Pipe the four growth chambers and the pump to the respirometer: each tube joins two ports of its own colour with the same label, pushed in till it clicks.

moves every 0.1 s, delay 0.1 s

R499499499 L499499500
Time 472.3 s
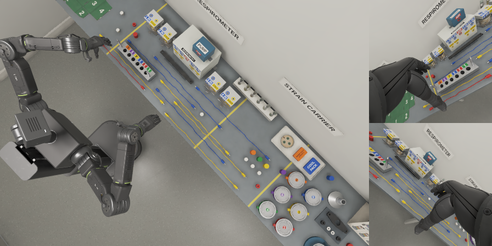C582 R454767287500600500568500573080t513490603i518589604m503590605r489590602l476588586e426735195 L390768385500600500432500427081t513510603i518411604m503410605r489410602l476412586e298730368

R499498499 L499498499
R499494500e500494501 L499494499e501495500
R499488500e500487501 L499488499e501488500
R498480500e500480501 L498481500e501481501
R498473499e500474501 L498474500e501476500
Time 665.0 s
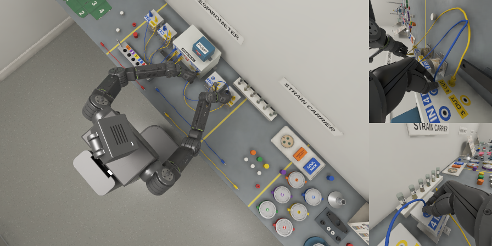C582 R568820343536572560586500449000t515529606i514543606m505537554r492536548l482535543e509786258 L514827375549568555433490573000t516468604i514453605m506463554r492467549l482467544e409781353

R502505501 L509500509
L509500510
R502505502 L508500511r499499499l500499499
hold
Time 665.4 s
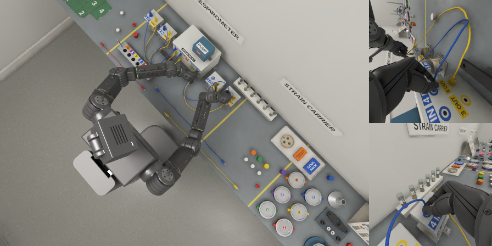C582 R568820343535572560586500449000t515529606i514543606m505538553r492536547l482535543e509786258 L515827375549568554433490573000t518468604i514454605m506462553r492466548l482466544e409780353

hold
L507500510
hold
hold
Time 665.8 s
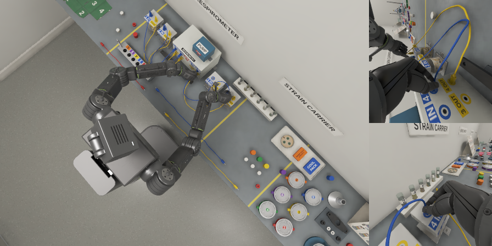C582 R568820343535572559586500449000t515529606i514543606m505538553r492536547l482535543e509786258 L515827376549568554433490573000t517469605i514454605m506462553r491465547l482465543e410780353

R502510501 L502500504
R502513500 L498500501
R503515500
L499500500
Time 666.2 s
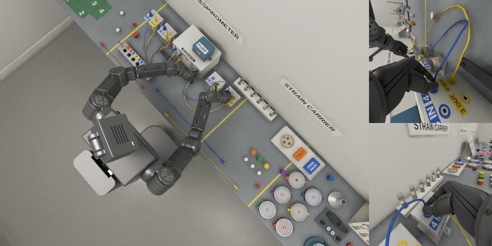C582 R569820343536572560586500449000t515529606i514543606m505538553r492536547l482535543e509785258 L515827376549568555433490573000t516468604i514453605m506462553r491465547l482465543e409780353

hold
R502514500
R502513500
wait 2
R501513499
R500513498
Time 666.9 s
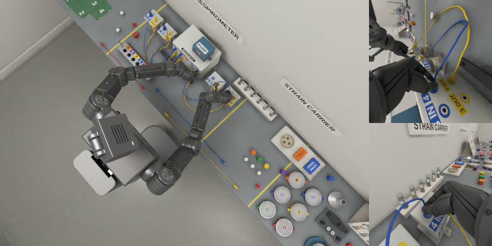C582 R569821343536572560586500449000t516529606i515543605m505538553r492536547l482535543e509786258 L514827376549568555432490573000t515467604i513452605m506462553r491465547l482465543e409780353

R500513497
R501510498 Lt499493498i501507498r500499500
R502510498 Lt499496499i501505499m500501501r500499501l500500501
R503510499 Li501504499m500501502r500500502l500501502
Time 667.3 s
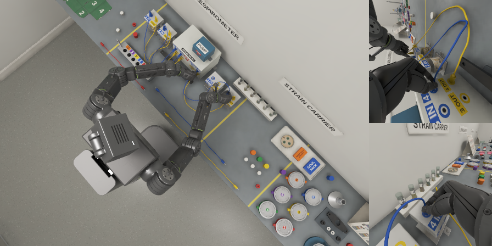C582 R569822343535572560586500449000t516529606i515543605m505538553r492536547l482535543e509786258 L514827376549568555432490573000t515467604i513452605m506462553r491465547l482465543e408780353

R503510500 Lt499495498i501506498
R502510502 Lm500500502
R501510502 Lt499496499r500500501l501500501
R500510502 Lm500500502
R500510501 Lr500500501
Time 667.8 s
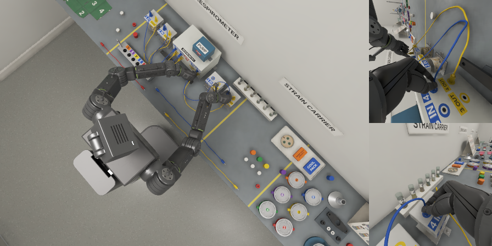C582 R569822343535572560586500449000t516528606i515542605m505538553r492536547l482535543e509786258 L514827376549568555432490573000t514467604i513452606m506463556r491465550l482466545e408780353

R500510500
hold
hold
hold
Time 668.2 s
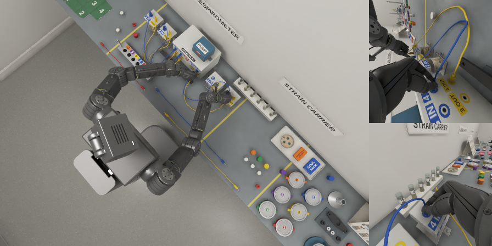C582 R569822343535572560586500449000t516528606i515542605m505538553r492536547l482535543e509786258 L514827376549568555432490573000t514468605i513452605m506463557r491465550l482466545e408780353

R500505501 L502501499
R500500502 L503501498i501505499l500500501
R499498503t497510497i500496498m500499502r500499501l500500501 L502501497t499499499i500502499m500500501r500500501
R499497503t497500498i499506500m500498506r500499503l501498504 L500501497t499505500i500496500m500501503r500502503l500500502
Rt498494499i499512500m500499506r500497506l500499504 Lt499509500i499491500m499500505r500501504l500500502
